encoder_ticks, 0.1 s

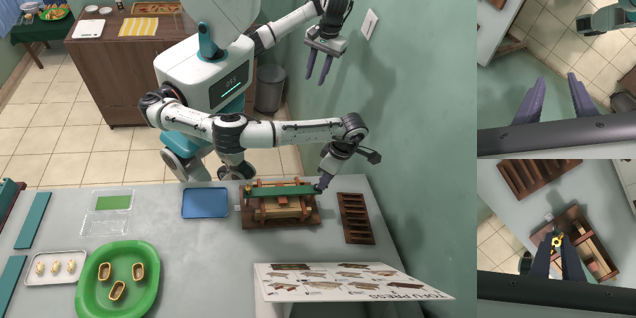R joints 108 2 -106 51 114 -90 47, 569 -28 967, 1 -1 -100, -1 -100 1, 16. L joints 130 54 -90 111 125 -111 -27, 340 239 1111, 0 0 -100, -100 2 0, 41. Torso joints 299. Base. Camera 635 -567 1712, -37 47 -80, 77 64 2
3282,2066,838,2623,3340,1024,2582,16,3526,2660,1029,3306,3473,786,1735,41,299,0,0,2048

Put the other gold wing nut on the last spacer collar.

3281,2084,841,2659,3342,1031,2599,0,3526,2660,1029,3306,3473,786,1736,41,299,0,0,2048
